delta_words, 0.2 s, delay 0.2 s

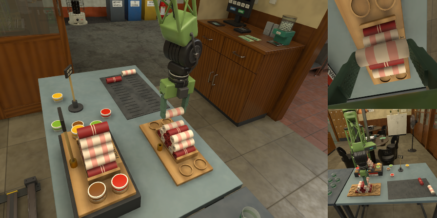R 78 465 602, 0 100 0, 88 0 48, 77. Base. Camera 595, 6 60 80, 100 -9 0

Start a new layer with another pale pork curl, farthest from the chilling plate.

R right 26 down 5 near 56 close 2 B500500500
